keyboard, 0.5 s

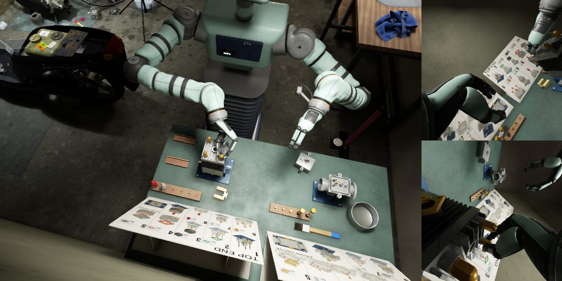R 30 768 344, -32 55 -77, 92 0 -38, 1, tips 11 29 104, 14 47 105, 6 38 53. L 264 727 372, -23 90 -37, 46 43 78, 37, tips 12 -14 105, 17 -64 105, 4 -64 106. Base. Camera 969, -1 89 46, 100 1 0

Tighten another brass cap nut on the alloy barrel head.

R> d1 e13 x1 L> x1
